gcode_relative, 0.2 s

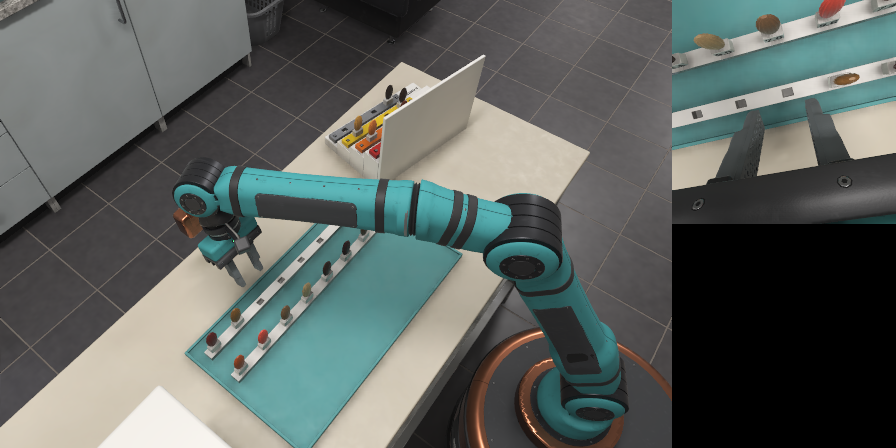R 686 473 118, -34 -4 -94, -11 99 -1, 38. Base. Camera 150 753 1096, 42 -41 -81, -70 -72 0

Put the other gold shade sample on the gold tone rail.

G91 G1 X-12.3 Y35.1 Z-8.4 A0.0 B-0.1 C0.4 S38.0
